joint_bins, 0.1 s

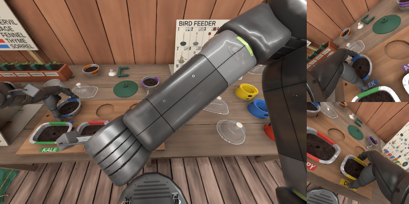R joints 133 1 -98 129 80 -88 130, 329 55 45, 2 0 -100, 100 -2 2, 87, tips 15 -4 125, 24 98 125, 6 98 126, -10 40 66, -21 39 59. L joints 110 87 -88 128 76 -69 44, 442 339 48, -2 -7 -100, -100 2 1, 96, tips 15 12 123, 24 -105 124, 6 -106 125, -10 -40 66, -21 -39 59. Torso joints 162. Base. Camera 174 -1 395, 63 -4 -77, -4 -100 1

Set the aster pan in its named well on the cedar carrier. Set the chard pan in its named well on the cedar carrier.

132 132 134 126 135 126 121 232 128 128 128 128 128 128 128 128 128 128 128 128 128 128 128 132 126 133 126 134 121 126 254 128 128 128 128 128 128 128 128 128 128 128 128 128 128 128 128 128 128 128
